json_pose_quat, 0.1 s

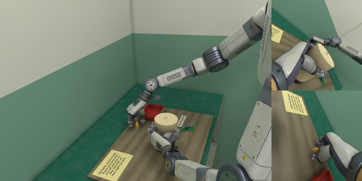R 634 -147 28, -1 0 -100, 71 71 -1, 22, tips 16 21 124, 15 71 126, 6 44 68, -10 40 61, -21 39 55. L 447 -57 115, 0 -100 0, -100 0 0, 96, tips 16 11 123, 21 -106 124, 5 -98 126, -12 -99 122, -28 -105 102. Base. Camera 181 748 696, 40 -81 -43, -91 -42 -6
{"right": {"position": [0.634, -0.147, 0.028], "rotation": [0.005, -0.383, -0.924, 0.005], "gripper": 0.022, "thumb": [0.016, 0.021, 0.124], "index": [0.015, 0.071, 0.126], "middle": [0.006, 0.044, 0.068], "ring": [-0.010, 0.040, 0.061], "little": [-0.021, 0.039, 0.055]}, "left": {"position": [0.447, -0.057, 0.115], "rotation": [0.500, 0.498, -0.500, 0.501], "gripper": 0.096, "thumb": [0.016, 0.011, 0.123], "index": [0.021, -0.106, 0.124], "middle": [0.005, -0.098, 0.126], "ring": [-0.012, -0.099, 0.122], "little": [-0.028, -0.105, 0.102]}, "base": [0.000, 0.000, 0.000]}

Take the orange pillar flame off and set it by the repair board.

{"right": {"position": [0.635, -0.148, 0.028], "gripper": 0.021, "thumb": [0.016, 0.022, 0.124], "index": [0.016, 0.072, 0.126], "middle": [0.006, 0.044, 0.072], "ring": [-0.010, 0.040, 0.062], "little": [-0.021, 0.039, 0.056]}, "left": {"position": [0.447, -0.057, 0.112], "rotation": [0.500, 0.500, -0.500, 0.500], "gripper": 0.083, "thumb": [0.009, -0.012, 0.125], "index": [0.020, -0.081, 0.129], "middle": [0.005, -0.085, 0.126], "ring": [-0.011, -0.091, 0.123]}}
